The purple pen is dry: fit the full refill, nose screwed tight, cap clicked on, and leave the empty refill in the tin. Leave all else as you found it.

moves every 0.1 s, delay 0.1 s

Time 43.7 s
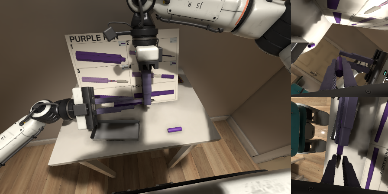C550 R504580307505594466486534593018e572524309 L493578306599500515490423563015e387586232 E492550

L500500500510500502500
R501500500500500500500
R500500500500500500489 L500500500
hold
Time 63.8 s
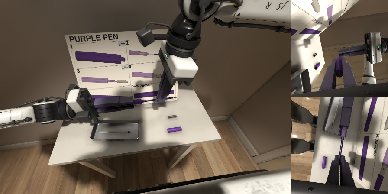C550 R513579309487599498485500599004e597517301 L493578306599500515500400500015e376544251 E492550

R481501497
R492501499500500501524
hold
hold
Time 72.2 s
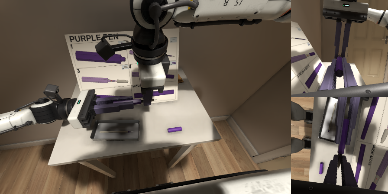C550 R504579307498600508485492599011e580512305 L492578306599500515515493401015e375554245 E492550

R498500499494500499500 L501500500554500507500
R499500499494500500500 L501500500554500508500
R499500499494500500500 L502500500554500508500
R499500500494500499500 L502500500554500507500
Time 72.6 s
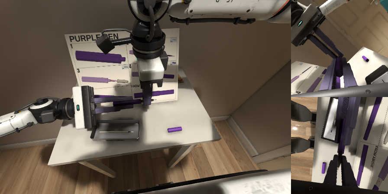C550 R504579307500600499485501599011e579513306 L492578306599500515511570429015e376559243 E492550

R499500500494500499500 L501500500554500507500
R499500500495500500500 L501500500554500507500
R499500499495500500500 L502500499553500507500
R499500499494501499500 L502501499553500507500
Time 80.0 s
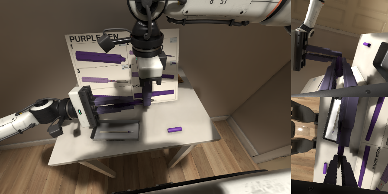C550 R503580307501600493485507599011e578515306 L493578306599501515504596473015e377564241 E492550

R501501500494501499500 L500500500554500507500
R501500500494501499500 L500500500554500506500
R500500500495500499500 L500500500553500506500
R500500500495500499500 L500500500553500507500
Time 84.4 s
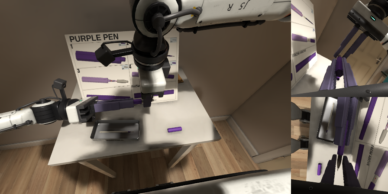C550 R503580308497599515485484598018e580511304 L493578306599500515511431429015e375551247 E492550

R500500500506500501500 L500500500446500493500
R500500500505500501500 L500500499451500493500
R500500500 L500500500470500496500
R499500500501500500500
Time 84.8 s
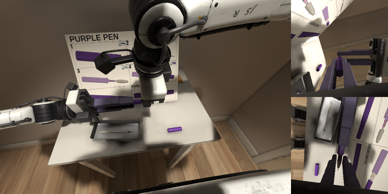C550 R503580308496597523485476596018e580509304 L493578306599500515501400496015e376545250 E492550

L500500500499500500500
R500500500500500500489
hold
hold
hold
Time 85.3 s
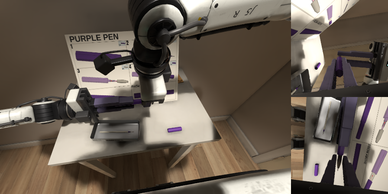C550 R503580308496597524486476596018e580509304 L493578306599500515500400499015e376544250 E492550

hold
hold
hold
hold
R500500499498500500504 L500500500523500503500
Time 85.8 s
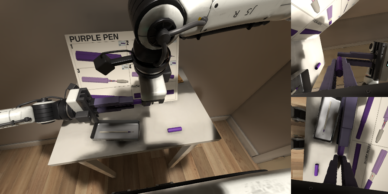C550 R503580308496597524486476596011e580509304 L493578306599500515500400499015e376544250 E492550

R500500499495500499500 L500500500546500506500
R500500500494500499500 L500500500553500507500
R500500500494500499500 L500500501553500507500
R500500500494500499500 L500500500553500507500
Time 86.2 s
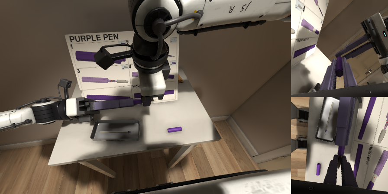C550 R503580308497599517485483597011e580510304 L493578306599500516510422438015e376549248 E492550

R500500499495500499500 L500500500553500507500e500511495
R500500499495500500500 L500500500554500508500
R500500500494500500500 L500500500554500508500
R500500500494500499500 L500500500553500507500
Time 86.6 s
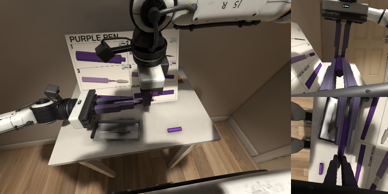C550 R503580307498600508485492599011e579512305 L493578306599500515515494401015e375554245 E492550

R500500500495500499500 L500500500553500507500
R500500499495500499500 L500500500553500507500
R500500499494500499500 L500500500553500507500
R500500500494501499500 L500500500553500507500
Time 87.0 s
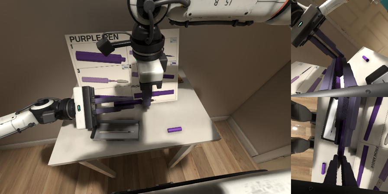C550 R503580307500600499485501599011e579514306 L493578306599500515511570429015e376560242 E492550

R500500500495500499500 L500500500553500507500e502511495
R500500500495500499500 L500500500554500507500
R500500500495501499500 L500500500554500507500
R500500500495501499500 L500500500553500507500
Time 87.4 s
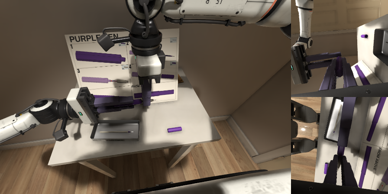C550 R503580307501599490485510598011e577516307 L493578306599500515499600504015e377566240 E492550

R500500500494500499500 L500500500553500507500
R500500500494500499500 L500500499553500507500
R500500500495500500500 L500500500553500507500e505513495
R500500499495501500500e498500500 L501500500554500507500
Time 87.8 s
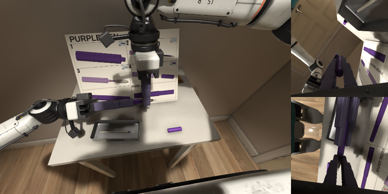C550 R503580307503598481485519597011e575517308 L493578306599500515488564576015e379573237 E492550

R500500500494501499500 L501500500554500507500
R500499500494500499500 L500500500553500507500
R500500499495500500500 L500500500553500507500
R500500499495500500500 L500500500553500507500e509514494
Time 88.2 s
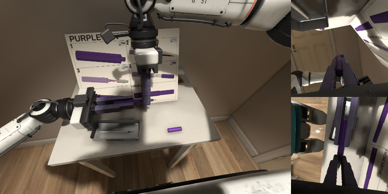C550 R503580307504596473486528595011e574518308 L493578306599500515485486598015e382579234 E492550

R500499500494500499500 L500500500553500507500
R500500500494500499500 L500500500554500507500
R500501499495500499500 L500500500550500507500
R500500499497500499500 L500499500531500504500
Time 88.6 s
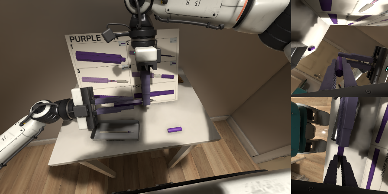C550 R503580307505594465486535592011e572520309 L493579306599500516491418556015e387586232 E492550

R500500499498500500500 L500499500511500501500
R500500500
hold
R500500500500500500510
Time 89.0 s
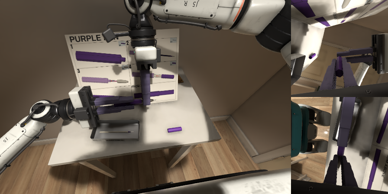C550 R503580307506593463486538592011e571521309 L493578306599500516494409541015e389589231 E492550

R500500500500500500507 L500500500
hold
hold
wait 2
L500500500497500500500
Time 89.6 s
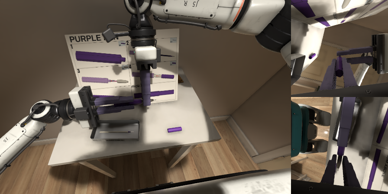C550 R503580307506593463486538592018e571521309 L493578306599500516493409541015e389589231 E492550

L500500500481500497500e494492504
L500500500464500495500
L500500500456500494500
L500500499455500494500
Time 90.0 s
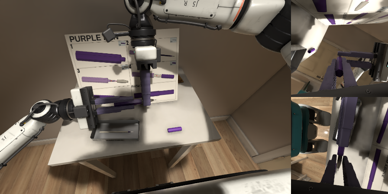C550 R503580307506593463486538592018e571521309 L493578306599500516490425565015e386586232 E492550

L500500500456500494500
L500500500456500494500
L500500500456500494500
L499500500456500494500
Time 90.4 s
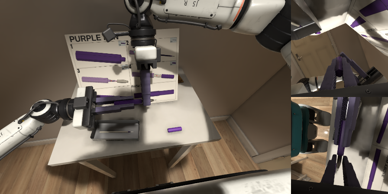C550 R503580307506593463486538592018e571521309 L493578306599500515485485598015e383580234 E492550

L500500500455500494500e493485506
L500500500455500494500
L500500500456500494500
L499500500459500494500
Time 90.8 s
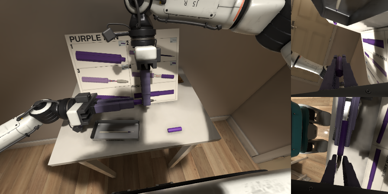C550 R503580307506593463486538592018e571521309 L493578306599500515487552584015e380574236 E492550

L499500500475500496500
L500500500492500499500
hold
R500500500500500500489
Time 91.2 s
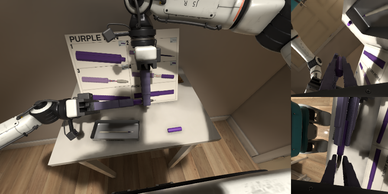C550 R503580307506593463486538592018e571521309 L493578306599500515491581558015e379572237 E492550

hold
hold
L500500500500500500500
L500500500503500500500
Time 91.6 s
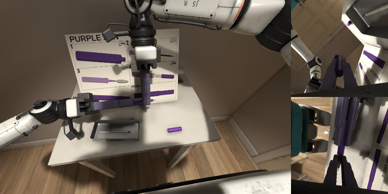C550 R503580307506593463486538592011e571521309 L493578306599500515491581558015e379572237 E492550

L500500500519500502500
R500500500500500500504 L501500500536500505500
L501500499544500506500e504510496
L500499499545500506500
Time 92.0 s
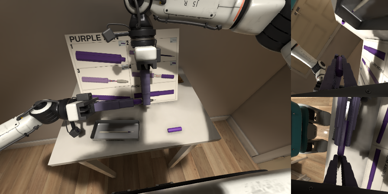C550 R503580307506593463486537592011e571521309 L493578306599500515488561578015e380574236 E492550

L500499500545500506500
L500500500545500506500
L501500500546500506500
L501500500545500506500
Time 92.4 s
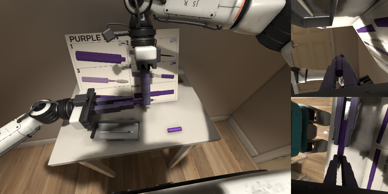C550 R503580307506593463486537592011e571521309 L493578306599500516484496599015e382579234 E492550

L500500500545500507500e507511497
L500500500545500507500
L500500500545500506500
L501500500542500505500
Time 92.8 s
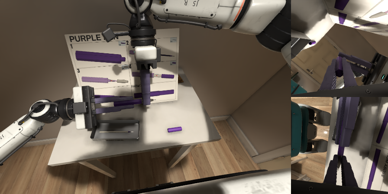C550 R503580307506593463486537592011e571521309 L493578306599500516489433573015e386585232 E492550

L500500500526500504500
hold
L500500500501500500500
hold
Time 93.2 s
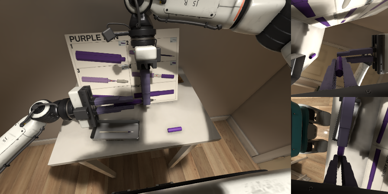C550 R503580307506593463486537592011e571521309 L493578306599500516494409541015e389589231 E492550

hold
R500500500500500500521
hold
hold
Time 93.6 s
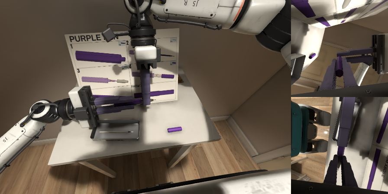C550 R503580307506593463486537592015e571521309 L493578306599500516494409541015e389589231 E492550

hold
R503500500
R518500502
R535502504501500500500
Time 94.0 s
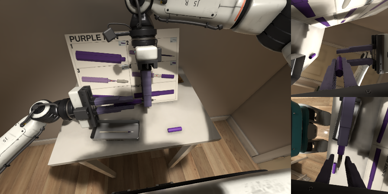C550 R505580307506593463486537592032e571521309 L493578306599500516493409541015e389589231 E492550

R541510500505500501500
R538519492509500501500
R532529486514500501500
R527535482517500502500
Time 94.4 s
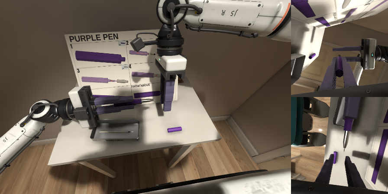C550 R522586306504596473486527595032e589522305 L493578306599500516493409541015e389589231 E492550

R525536479518499503500
R523533480517499503500e531506482
R513520487510500502500
R504506495503500500500
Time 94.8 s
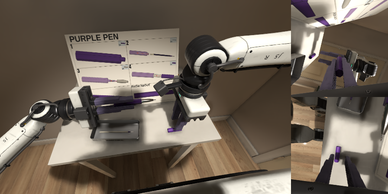C550 R532601297500600499484501599032e606526298 L493578306599500516493409541015e389589231 E492550

hold
hold
R500508499499499500500
R500516498499498500500
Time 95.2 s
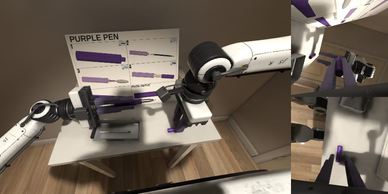C550 R532602297500600500484500599032e607526297 L493578306599500516493409541015e389589231 E492550

R500518499
R500516499
R500510500
R500505500
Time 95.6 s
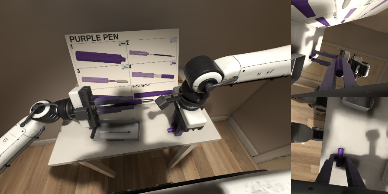C550 R532610296500600499483501599032e607530298 L493578306599500516493409541015e389589231 E492550

hold
hold
R500500500500500500477
hold
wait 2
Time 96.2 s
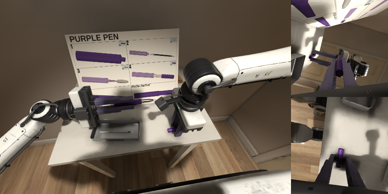C550 R532611296500600500483500599032e606531298 L493578306599500516493409541015e389589231 E492550

hold
hold
hold
hold
R500483500500500500504
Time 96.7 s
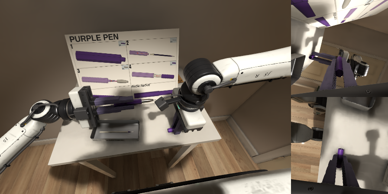C550 R532611296500600500483501599014e606531298 L493578306599500516493409541015e389589231 E492550

R499466502
R494459510
R490458519e490478502
R486459526499501500500e485478504
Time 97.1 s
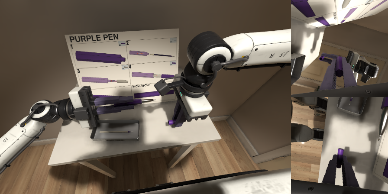C550 R531596300500600500483500599014e606525297 L493578306599500516493409541015e389589231 E492550

R483461528500502500500
R481471521
R480483512
R487493505
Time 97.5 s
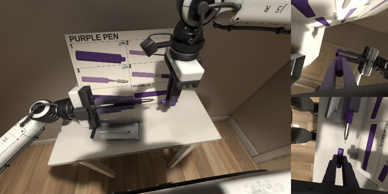C550 R523581309500600499485501599014e598517300 L493578306599500516493409541015e389589231 E492550

hold
hold
hold
R494500499
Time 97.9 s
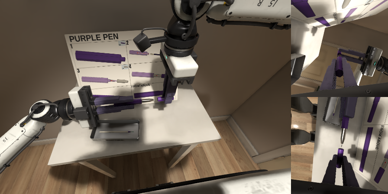C550 R521580310500600500485500599014e595516301 L493578306599500516493409541015e389589231 E492550

R487500499
R482500498 L500500500
R479500497501500500500
R477500497
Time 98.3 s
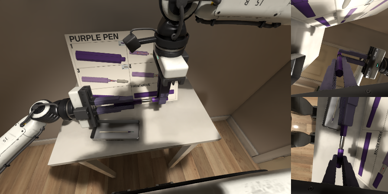C550 R515580309500600499485501599014e590515303 L493578306599500516493409541015e389589231 E492550

R478500497
R484500498
R490500499
R492500499
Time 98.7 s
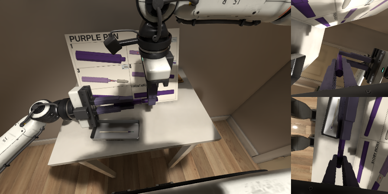C550 R507580308501600500485500599014e582514305 L492578306599500516494409541015e389589231 E492550

R491500498
R492500498
R495500499
R501500500
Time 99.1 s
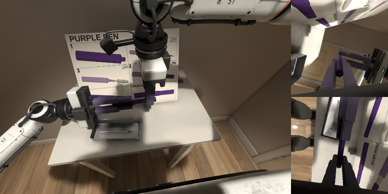C550 R506580308502600500485500599014e580514306 L491578306599500516493409541015e388589230 E492550

R507500500
R507500501
hold
hold
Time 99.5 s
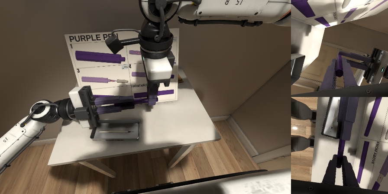C550 R507580308499600500485500599014e583515305 L493578306599500516493409541015e389589231 E492550

hold
R501500500
R500500500 L499500500500501500521
R499500500
hold
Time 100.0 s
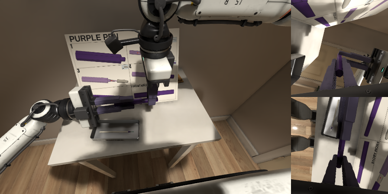C550 R507580308500600500485500599014e582514305 L493578306599500516493409541015e389589231 E492550

L500500499
hold
hold
R503500501 L497500500
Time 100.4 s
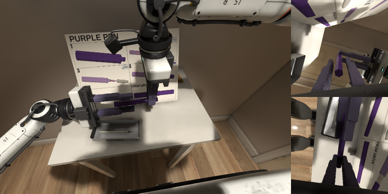C550 R507580308500600500485500599014e582514305 L493578306599500515493409541036e389589231 E492550

R518500502e517499495 L481500498
R534502504e533502490 L467500495
R543511505e541511487 L476500496
R546522504e542517485 L492500499
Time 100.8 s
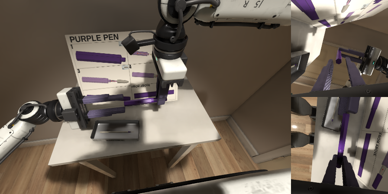C550 R517581310499600501485499599014e590515303 L484578304599500516494409541036e386587227 E492550

R547531504e541520482
R546536502e540522479
R545537502e536521477
R541537502
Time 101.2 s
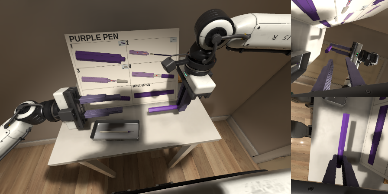C550 R538595311500600500485500599014e609524295 L483578304599500515494409541036e385586226 E492550

R527534501500499500500
R512529501
R503518500
R500507500500500500510
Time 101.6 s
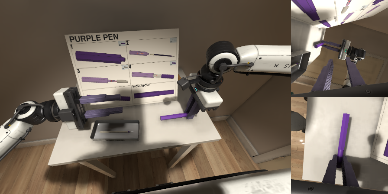C550 R548609312500600500484500599014e619532288 L483578304599500515494409541036e385586226 E492550

R500502500
hold
hold
hold
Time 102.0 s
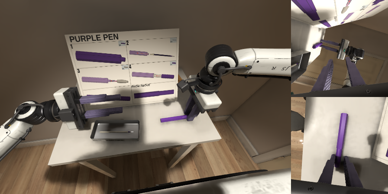C550 R548610312500600500484500599024e619533288 L483578304599500515494409541036e385586226 E492550

hold
hold
R499481500500500500540
R497463500500500500540
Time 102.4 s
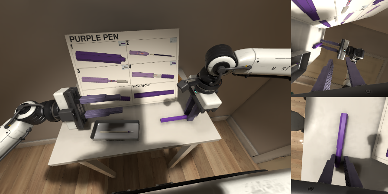C550 R548609312500600500484500599024e619533288 L483578304599500515494409541036e385586226 E492550

R491459498500500499540
R486462498500500499533
R483463498e486480509
R482466497e486479508
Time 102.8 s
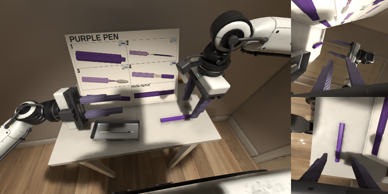C550 R544591311500600501484499599070e616526290 L483578304599500515494409541036e385586226 E492550

R488479498
hold
hold
hold
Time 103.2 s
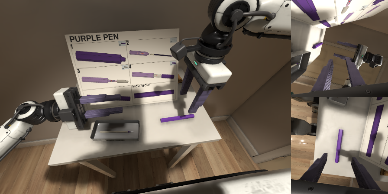C550 R539584311500600500484500599070e612520292 L483578304599500515494409541036e385586226 E492550

hold
hold
hold
hold
